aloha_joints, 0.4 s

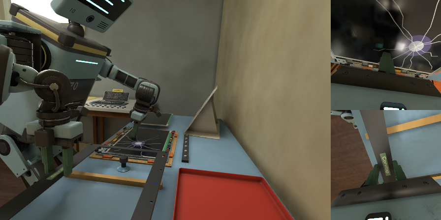R joints 112 92 -102 134 78 -78 -47, 315 -398 67, 0 1 -100, 100 2 0, 39. L joints 91 16 -84 101 81 -95 84, 375 18 24, -25 0 -97, 1 -100 0, 0. Torso joints 408. Base. Camera 624 -767 311, -13 97 -19, 99 14 5
[1.597, 0.288, -1.458, 1.761, 1.414, -1.666, 1.463, 0.00, 1.952, 1.603, -1.788, 2.343, 1.369, -1.353, -0.828, 0.35, 0.408, 0.000, 0.000, 0.000]

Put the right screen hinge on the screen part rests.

[1.586, 0.288, -1.475, 1.744, 1.400, -1.644, 1.448, 0.00, 1.944, 1.747, -1.812, 2.192, 1.391, -1.292, -1.119, 0.27, 0.406, 0.000, 0.000, 0.000]
